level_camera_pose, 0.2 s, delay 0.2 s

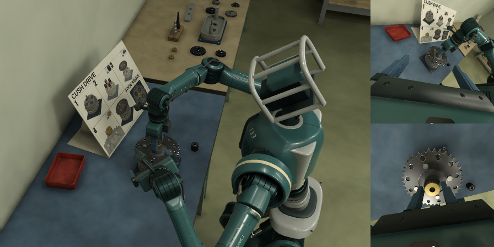R -43 1162 1162, 0 100 0, 32 0 95, 44. L -56 996 907, -27 50 82, 84 -30 45, 110. Base. Camera 2168, 3 67 74, 100 -5 0
R489791541500600500532500595044 L486749477473550582584470545110 B500500500

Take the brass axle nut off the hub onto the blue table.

R489791541500600499594500535044
